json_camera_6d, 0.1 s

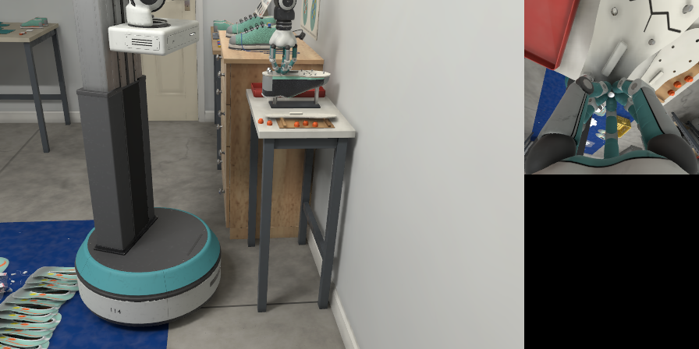R 76 -406 1797, -3 90 43, -27 41 -87, 11, tips 0 -14 146, 14 -4 147, 7 11 146, -8 11 146, -13 -5 146. Camera 1379, 3 -90 -43
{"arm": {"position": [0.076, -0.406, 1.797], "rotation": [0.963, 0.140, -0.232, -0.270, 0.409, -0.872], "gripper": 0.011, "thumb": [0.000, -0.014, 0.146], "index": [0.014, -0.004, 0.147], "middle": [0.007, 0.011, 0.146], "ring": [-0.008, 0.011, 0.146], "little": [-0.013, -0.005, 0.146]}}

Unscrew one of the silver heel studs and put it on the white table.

{"arm": {"position": [0.075, -0.404, 1.797], "rotation": [0.983, -0.048, 0.176, 0.179, 0.430, -0.885], "gripper": 0.000, "thumb": [0.000, -0.011, 0.144], "index": [0.006, -0.003, 0.143], "middle": [0.004, 0.006, 0.143], "ring": [-0.004, 0.007, 0.143], "little": [-0.007, -0.002, 0.142]}}
